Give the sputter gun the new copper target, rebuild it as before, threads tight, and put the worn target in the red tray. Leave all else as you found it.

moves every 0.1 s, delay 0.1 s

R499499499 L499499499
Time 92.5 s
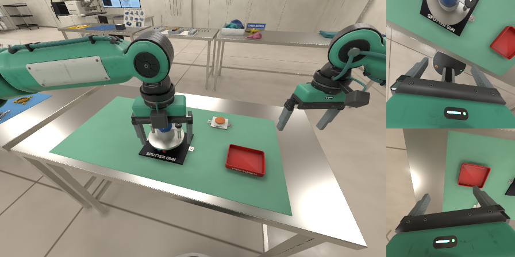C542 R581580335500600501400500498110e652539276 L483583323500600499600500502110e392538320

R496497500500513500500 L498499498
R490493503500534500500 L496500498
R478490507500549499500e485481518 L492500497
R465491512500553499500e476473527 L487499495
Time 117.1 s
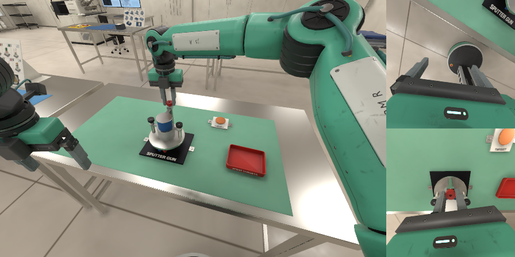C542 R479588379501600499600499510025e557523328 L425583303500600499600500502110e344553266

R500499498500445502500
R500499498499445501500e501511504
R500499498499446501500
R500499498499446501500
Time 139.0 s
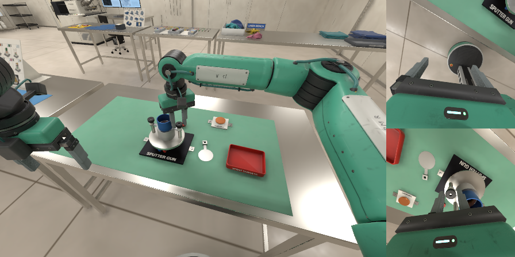C542 R489599360501600500405501468032e578546334 L425583303500600499600500502110e344553266

R502499499500557500500
R501499499500557499500
R501500499500557499500
R501499499501557500500
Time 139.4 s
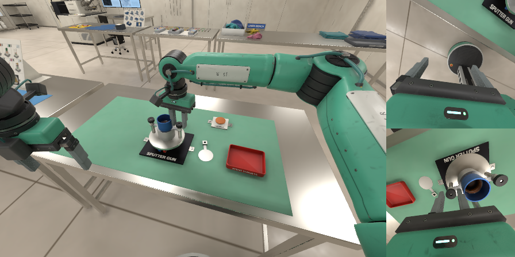C542 R489599360501600499413501549032e578542334 L425583303500600499600500502110e344553266

R501499499501557500500
R501499498500557500500e498491498
R501499499500557500500
R501499499500557500500
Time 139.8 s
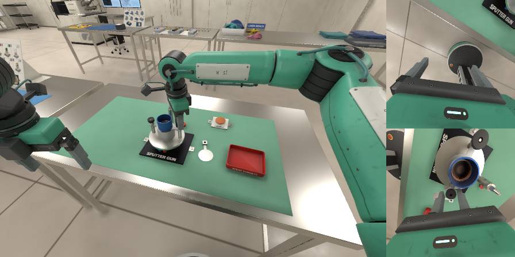C542 R489599360500600499488501599032e578537333 L425583303500600499600500502110e344553266

R501499499500557500500
R501499499500557500500e497486496
R501498499500557500500
R501499499500557499500
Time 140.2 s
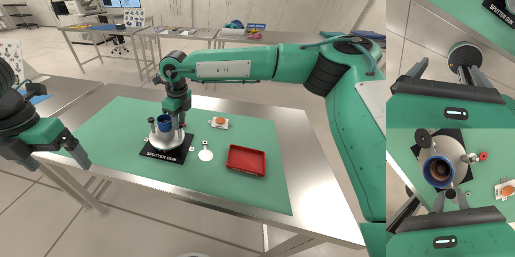C542 R489599360499600499566501576032e578532331 L425583303500600499600500502110e344553266

R501499499500557499500
R501499499500557499500
R501499499500557500500
R501499499500557500500
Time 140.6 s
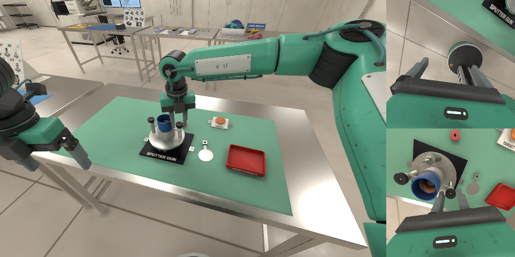C542 R489599360499600500599501512032e576528330 L425583303500600499600500502110e344553266

R501499499501557500500
R501499499500553499500e491484494
R501499499500534499500
R501499499500513500500
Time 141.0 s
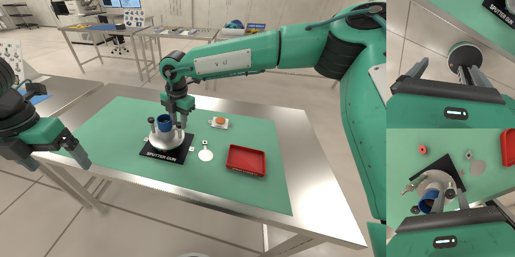C542 R489599360499600500577501436032e574522327 L425583303500600499600500502110e344553266

hold
R502499499500500500468
hold
hold
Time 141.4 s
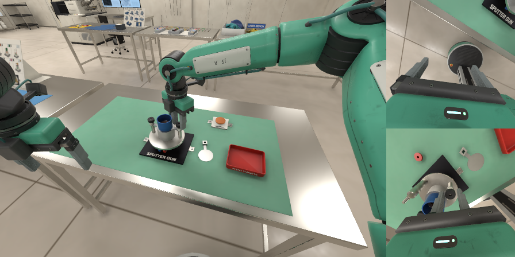C542 R489599360499600501569501428025e574521327 L425583303500600499600500502110e344553266

hold
R501499498500496500500
R501499498500476500500
R501499498500455500500
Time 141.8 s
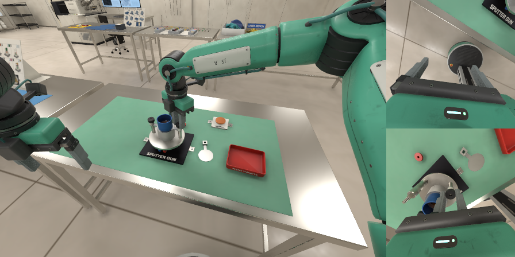C542 R489599360500600501570501429024e574521327 L425583303500600499600500502110e344553266

R501499498500445501500
R501499498500443501500
R501499498500442501500
R501499498499442501500e502515505
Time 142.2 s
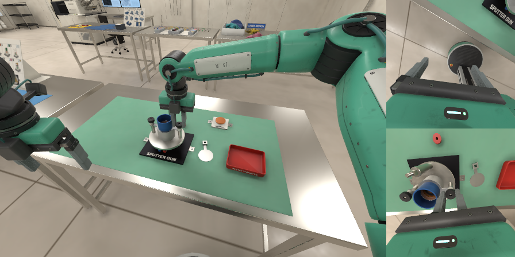C542 R489599360500600501600500493024e576527329 L425583303500600499600500502110e344553266

R501499498499442501500
R501499498500442501500
R501499498500443501500
R501499498499443501500
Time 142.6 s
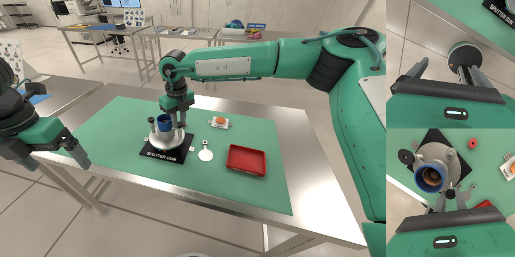C542 R489599360500600500564500577024e578534331 L425582303500600499600500502110e344553266

R501498498499442501500e500512504
R501498498499442501500
R501498498499443500500
R501498498499443500500
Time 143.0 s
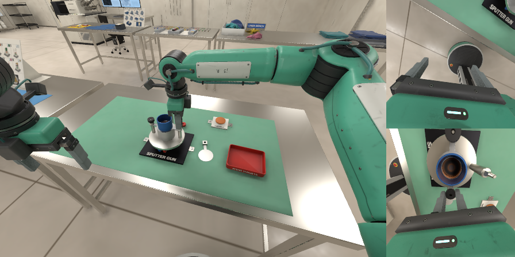C542 R489599360500600500486500599024e578539333 L425583303500600499600500502110e344553266

R501498498499443500500
R501498498499443500500e499509502
R501498498500443500500
R501498498500443500500
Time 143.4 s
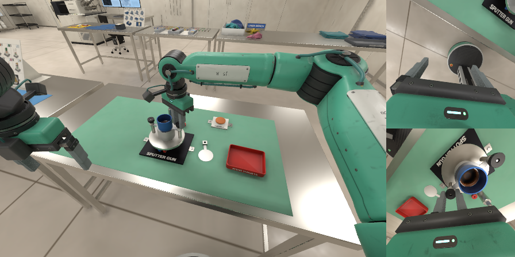C542 R489599360501600500417501556024e579542334 L425583303500600499600500502110e344553266

R502498498499443501500
R502498498499443500500e498507502
R501498498500443500500
R501498499500445500500
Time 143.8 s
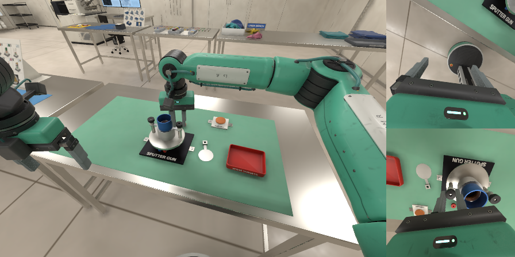C542 R489599360501600500401501486024e579545334 L425583303500600499600500502110e344553266

R501498499500458500500
R501498499500473501510
R501498499500486501509
hold
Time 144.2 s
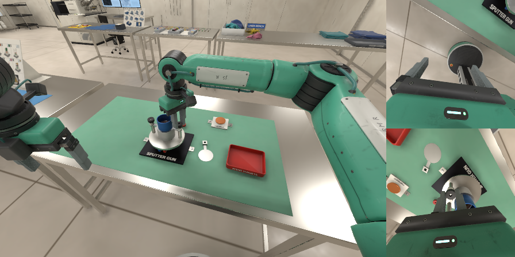C542 R489599360500600500429501429033e579548335 L425583303500600499600500502110e344553266

R501500499
R501500499500504500500
R501500499500524500500e499494499
R501499499500545499500
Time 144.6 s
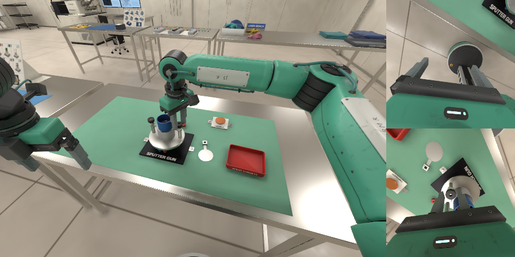C542 R489599360500600500429501429032e579548335 L425583303500600499600500502110e344553266

R501498499500555499500
R501499498500556500500
R501500499500557500500
R501499499500557500500
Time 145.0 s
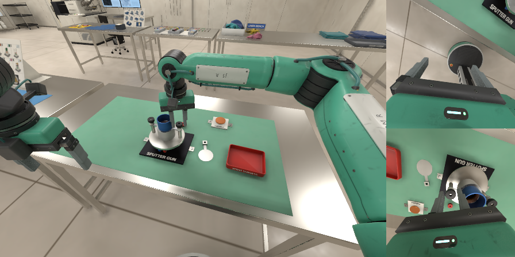C542 R489599360501600500400501494032e579545334 L425583303500600499600500502110e344553266

R501498499500557500500
R501499499500557500500e499490498
R501499499500557499500
R501499499500557499500
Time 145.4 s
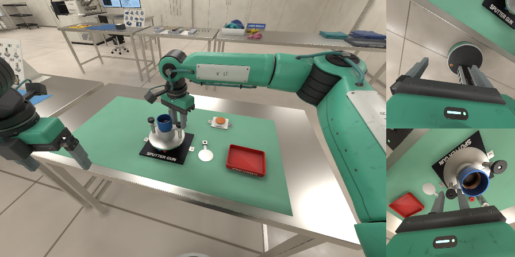C542 R489599360500600499429501570032e579541333 L425583303500600499600500502110e344553266

R501499498500557500500
R501499499501557500500
R501499499501557499500
R501499499500557500500e497488497
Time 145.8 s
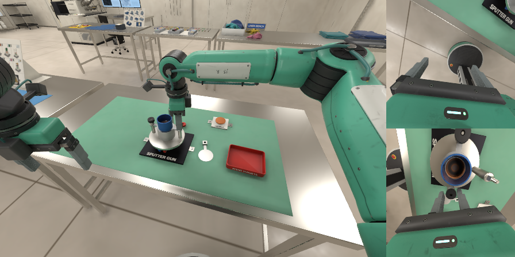C542 R489599360500600499515501599032e578537332 L425583303500600499600500502110e344553266

R501499499500557500500
R501498499500557500500
R501499499500557500500
R501499499500557500500
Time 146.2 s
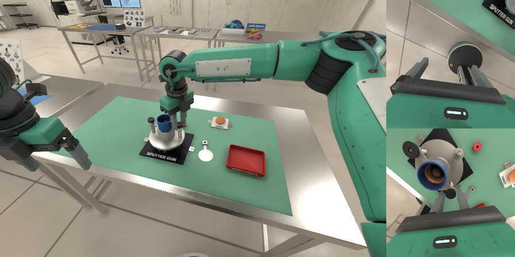C542 R489599360499600499583501555032e577531331 L425583303500600499600500502110e344553266

R501499499500557499500
R501499499500557499500e493484494
R501499499500557499500
R501499499500557500500
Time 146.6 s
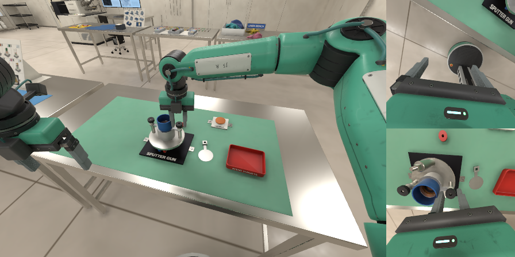C542 R489599360499600500599501486032e576526329 L425583303500600499600500502110e344553266

R501499499500557500500
R502499499500553499500
R501499499500534499500
R501499499500513500500
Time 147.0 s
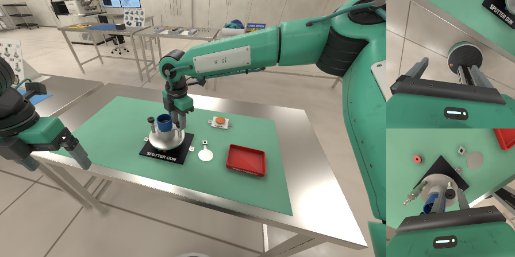C542 R489599360500600500557500418032e573520326 L425582303500600499600500502110e344553267

hold
R501499499501500500468
R501499499
hold
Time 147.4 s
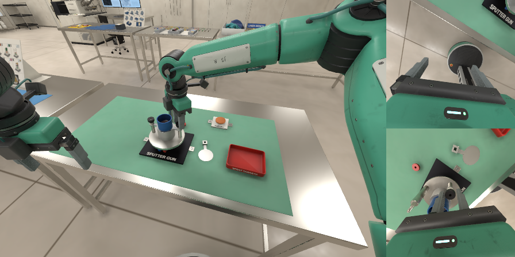C542 R489599360500600501547501412025e573519326 L425582303500600499600500502110e344553266

hold
hold
hold
R501499498500478500500
R501499498500456501500
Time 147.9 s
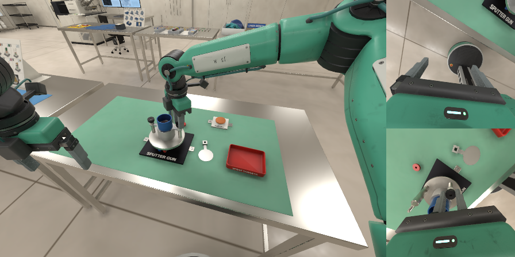C542 R489599360500600501550501413024e573519326 L425582303500600499600500502110e344553266

R501499498499446501500
R501499498499445501500e504515507
R501499498500445501500
R501499498500446501500
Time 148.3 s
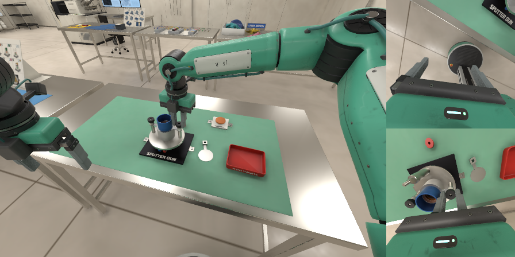C542 R489599360499600500598501482024e576526329 L425583303500600499600500502110e344553266

R501499498500446501500
R501499498500446501500
R501499499500446501500
R501499498500446501500
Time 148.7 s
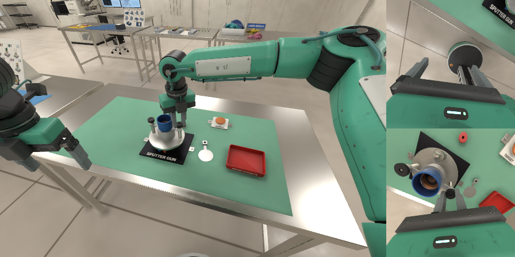C542 R489599360500600500587500549023e577531330 L425583303500600499600500502110e344553266

R501499498500446501500e501511503
R501499498500446501500
R501499498499446501500
R501499498499446501500
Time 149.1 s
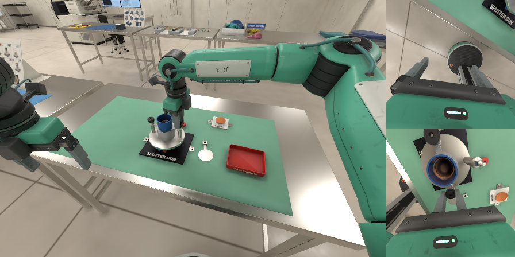C542 R489599360500600500526500596023e578535332 L425583303500600499600500502110e344553266

R501498498499446501500
R501498498499446501500e499510503
R501498498499446501500
R501497498499446501500
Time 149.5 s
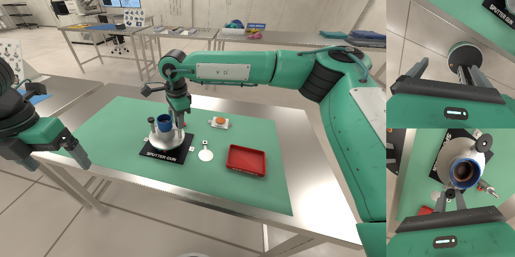C542 R489599360501600500442500581023e579541333 L425583303500600499600500502110e344553266

R501497498499446500500
R501497498499446500500e497507502
R501497498499446500500
R501496498500446500500
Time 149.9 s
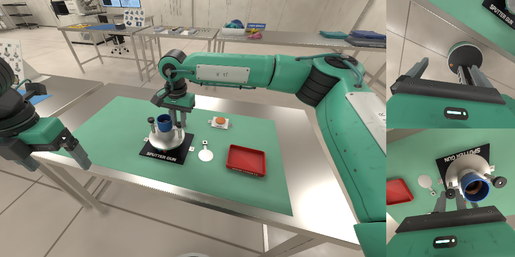C542 R489599360501600500401501516023e579544334 L425583303500600499600500502110e344553266

R501496498500446500500
R502496498499446500500
R501498498500446500500e499505501
R501499498500450500500
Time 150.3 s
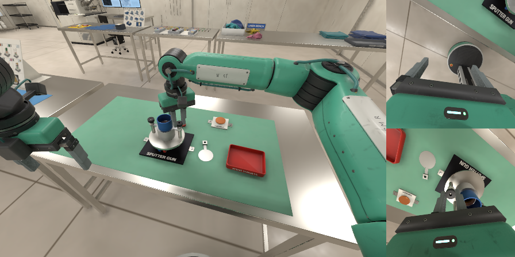C542 R489598360501600500414501449023e579547334 L425583303500600499600500502110e344553266

R501499498500468500500
hold
R502499499500498500500
hold
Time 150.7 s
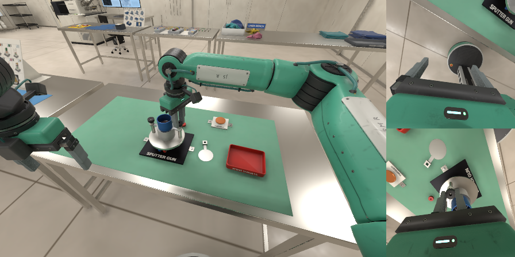C542 R489598360501600501439501421023e579548335 L425583303500600499600500502110e344553266

hold
R501490499500521500500
R502482497500542500500
R506482489500550500500
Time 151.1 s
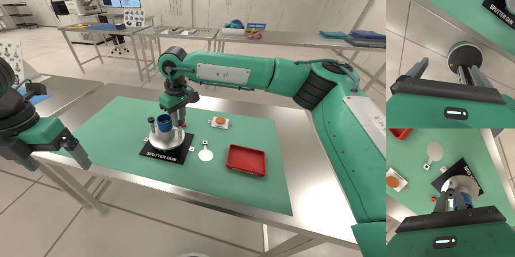C542 R489595360501600501425501434023e579547334 L425583303500600499600500502110e344553266

R512492479500550500500e512486495
R518506469499550500500
R521519463499551500500
R520530464499551500500
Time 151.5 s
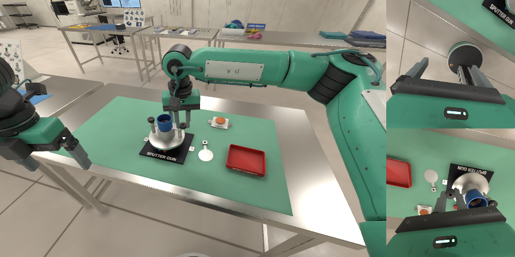C542 R495596349500600500401500511023e587542332 L425583303500600499600500502110e344553267

R517538469499551500500
R513544476499551500500e513511499
R510546482500551500500e506515501
R506542489500551500500e503516502
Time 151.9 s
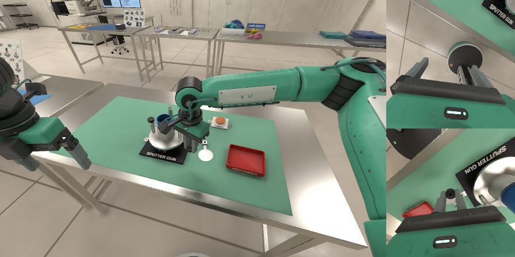C542 R501614338500600499434501575023e593546331 L425583303500600499600500502110e344553266

R504537493500549500500e499516503
R502527497500544500500e499511502
R501519498500536500500
R501512499500521500500
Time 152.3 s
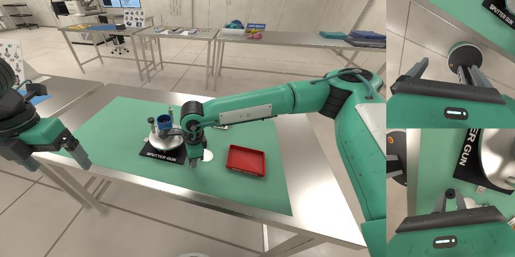C542 R501626337499600499487501599023e593550332 L425583303500600499600500502110e344553266

R501506499500508500500
R501502499
hold
hold
R501500499500499500511
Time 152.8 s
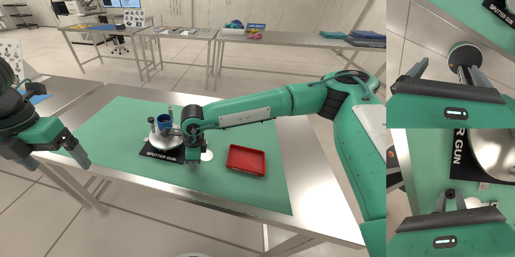C542 R501629337499600499500501600023e592552332 L425582303500600499600500502110e344553267

hold
hold
hold
R501494499500511500500
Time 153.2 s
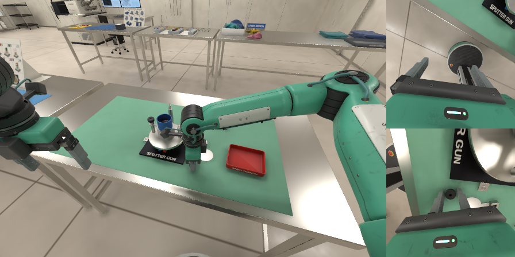C542 R501629337499600499499501600034e592552332 L425582303500600499600500502110e344553266

R501484499500531500500
R498471502501545500506
R493460506501550499500
R486455510500551499500e485470498
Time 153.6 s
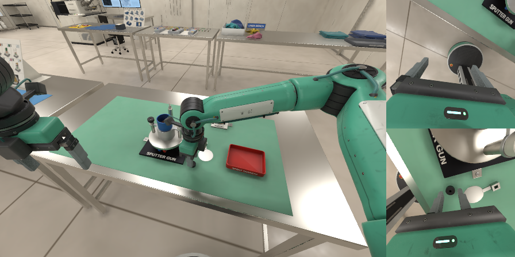C542 R500620337499600500545500589040e593549332 L425582303500600499600500502110e344553267

R480455515500551499500e479468498
R475458519501550499500
R472461521501550499500
R469464523500550500500
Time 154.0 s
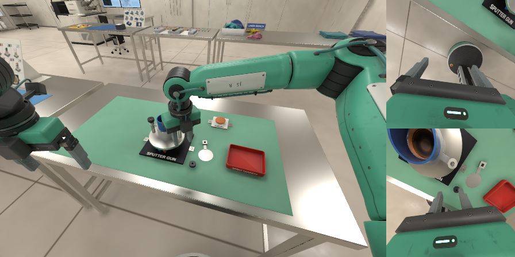C542 R490600346501600501596499527040e581533331 L425582303500600499600500502110e344553267

R467467525500550500500
R466471527501550500500
R464475528501551500500
R462484528501551500500
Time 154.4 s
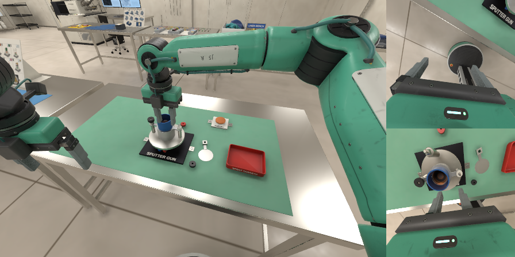C542 R477589356501600500593499463040e569527330 L425582303500600499600500502110e344553267

R462495529501550500500
R469509524500550500500
R481523515500550500500
R493528506501543500500
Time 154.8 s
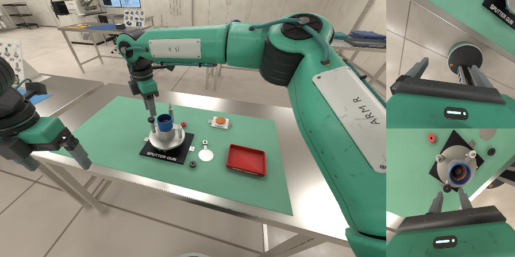C542 R463589367501600499543499410040e549526329 L425583303500600499600500502110e345553267

R499523501501531500500
R501515499501518500500
R501509498500508500500
R501505498500502500460
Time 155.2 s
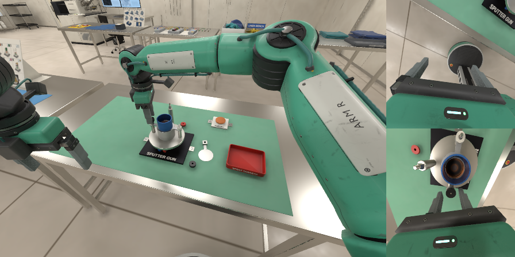C542 R461598368501600500505500400040e545529329 L425582303500600499600500502110e345553267

hold
hold
hold
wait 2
R501499499500477501500
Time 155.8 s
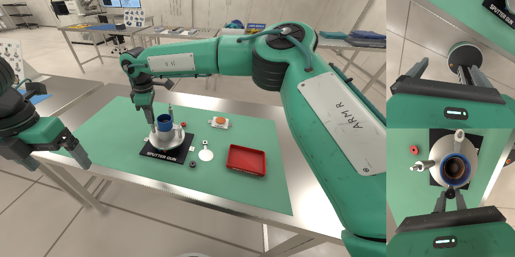C542 R461599368501600500504500400024e545530329 L425582303500600499600500502110e345553267

R501499499500454501500
R501499499500444500500
R501499499500443500500e500509503
R501499500500443501500
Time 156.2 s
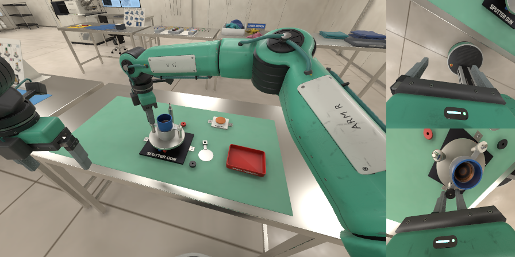C542 R461599368501600500554500416023e546532330 L425582303500600499600500502110e345553267

R501499500500443501500
R501499500500443501500
R501499500500443501500
R501499500500443501500
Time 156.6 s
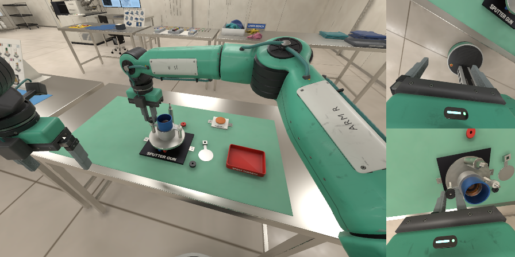C542 R461599368501600501599499484023e547536332 L425583303500600499600500502110e345553267

R501499500500443501500
R500499500500443501500
R500499500500443501500
R500499500500443501500
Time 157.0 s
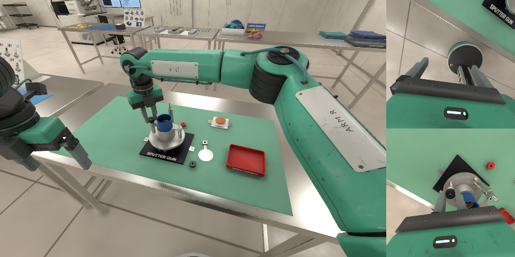C542 R461599368501600500578499563023e548540333 L425583303500600499600500502110e345553267

R500499500500443501500
R500499499500443502500
R500499499500443502500e501504501
R500499499500443501500
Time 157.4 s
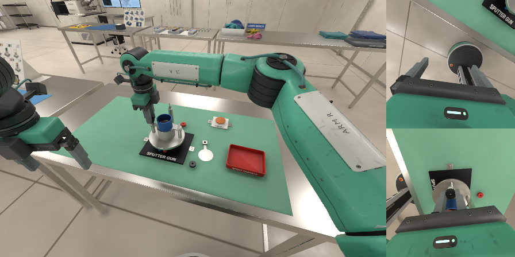C542 R461599368500600501506499600023e549544334 L425583303500600499600500502110e344553267

R500499499500443501500
R500499499500443501500
R500499499500443501500
R500499499500443501500
